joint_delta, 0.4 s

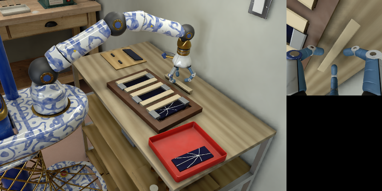R joints 6 58 -18 52 17 73 -24, 662 -146 879, 0 1 -100, 100 5 0, 53, tips 0 -37 135, 29 17 134, -29 17 134. Torso joints 486. Base. Camera -147 -930 1592, 48 64 -59, 81 -58 3

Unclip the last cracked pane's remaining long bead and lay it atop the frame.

R562358565721427410110498t500504499i501500500m500500500 B500500500
